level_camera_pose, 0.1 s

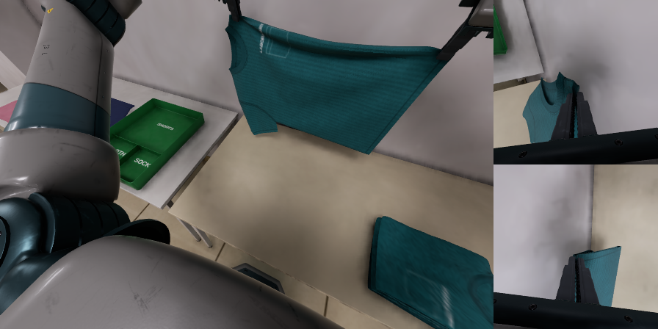R 476 158 460, 39 80 46, -44 60 -67, 4. L -37 158 799, 14 77 62, 44 -61 66, 6. Base. Head 25 52. Camera 711, 0 79 61, 100 0 0
R619540365539580546456560433004 L491539450514577562544439566006 B500500500 E500500

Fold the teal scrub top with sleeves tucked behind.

R628540372539577551460564434001 L496540451513575565539436566007
